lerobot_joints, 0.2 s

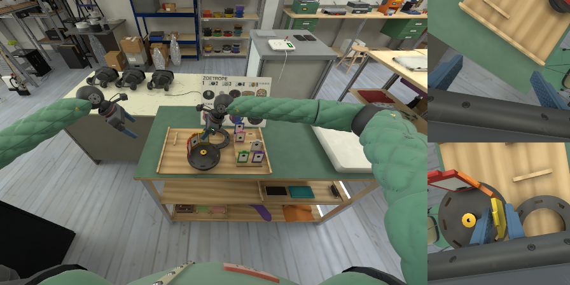R joints 74 32 -92 103 -97 57 -21, 725 59 141, 0 46 -89, 100 0 0, 22. L joints 39 66 -43 109 -94 73 -36, 723 392 194, 16 -41 -90, -93 -37 0, 110. Torso joints 886. Base. Head 0 48. Camera 144 5 743, 66 0 -75, 1 -100 0
{"right_j1.pos": 73.9, "right_j2.pos": 32.1, "right_j3.pos": -91.8, "right_j4.pos": 103.1, "right_j5.pos": -96.6, "right_j6.pos": 57.3, "right_j7.pos": -20.8, "right_grip.pos": 20, "left_j1.pos": 38.5, "left_j2.pos": 65.5, "left_j3.pos": -42.7, "left_j4.pos": 108.9, "left_j5.pos": -94.0, "left_j6.pos": 72.9, "left_j7.pos": -35.7, "left_grip.pos": 100, "t1.pos": 885.8, "forward.pos": 0.0, "left.pos": 0.0, "turn_left.pos": 0.0, "pan.pos": 0.4, "tilt.pos": 47.9}

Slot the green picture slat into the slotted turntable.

{"right_j1.pos": 74.9, "right_j2.pos": 32.8, "right_j3.pos": -92.0, "right_j4.pos": 103.8, "right_j5.pos": -95.7, "right_j6.pos": 57.4, "right_j7.pos": -20.8, "right_grip.pos": 20, "left_j1.pos": 38.5, "left_j2.pos": 65.5, "left_j3.pos": -42.7, "left_j4.pos": 108.9, "left_j5.pos": -94.0, "left_j6.pos": 72.9, "left_j7.pos": -35.6, "left_grip.pos": 100, "t1.pos": 886.4, "forward.pos": 0.0, "left.pos": 0.0, "turn_left.pos": 0.0, "pan.pos": 0.4, "tilt.pos": 47.9}
